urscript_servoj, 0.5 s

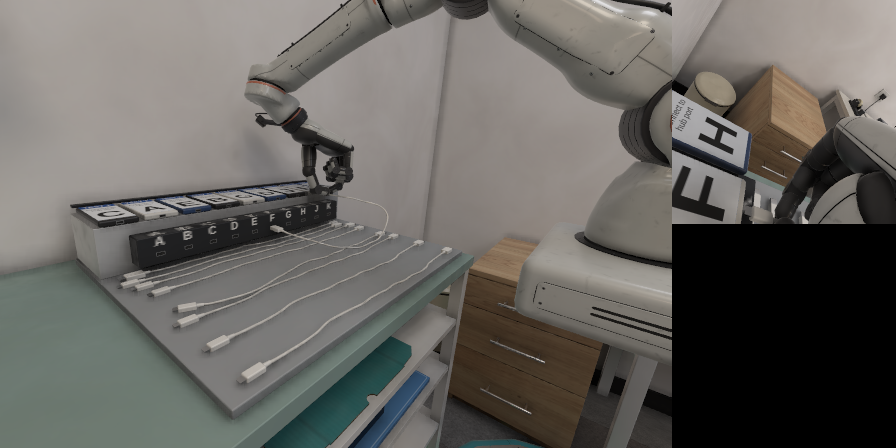R joints -14 49 69 -71 114 89, 658 10 101, -15 -8 -99, -30 -95 12, 0, tips 22 55 155, 27 71 157, 9 62 99, -14 58 88, -30 57 80. Torso joints 507. Base. Camera 123 628 254, 62 -74 -27, -76 -65 5
servoj([-0.2422, 0.8527, 1.1981, -1.2321, 1.9958, 1.5489])
rq_move(255)
set_thumb([0.022, 0.055, 0.155])
set_index([0.027, 0.071, 0.157])
set_middle([0.009, 0.062, 0.099])
set_ring([-0.014, 0.058, 0.088])
set_little([-0.030, 0.057, 0.080])
set_torso([0.507])
set_base([0.000, 0.000, 0.0000])

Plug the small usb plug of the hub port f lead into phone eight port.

servoj([-0.2637, 0.8850, 1.1648, -1.3012, 2.0220, 1.5554])
set_thumb([0.025, 0.060, 0.153])
set_index([0.028, 0.066, 0.154])
set_middle([0.009, 0.062, 0.098])
set_ring([-0.014, 0.058, 0.087])
set_little([-0.030, 0.057, 0.079])
